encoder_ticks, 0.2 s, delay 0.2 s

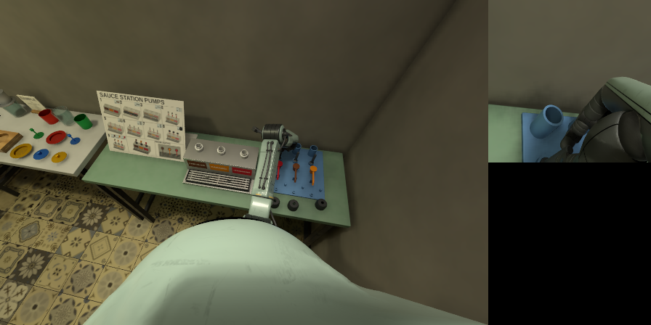R joints 21 22 88 -19 -78 31, 655 -270 79, 0 0 -100, 60 -80 0, 0, tips 20 44 149, 22 70 151, 8 52 83, -13 49 74. Torso joints 637. Base. Head -8 56. Camera 100 -10 845, 55 -8 -83, -14 -99 0
2282,2296,3052,1827,1157,2400,0,20,44,149,22,70,151,8,52,83,-13,49,74,637,0,0,2048,1956,2685

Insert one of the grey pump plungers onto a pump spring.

2282,2297,3054,1828,1154,2399,0,21,55,145,24,59,147,8,52,78,-13,50,70,637,0,0,2048,1956,2685
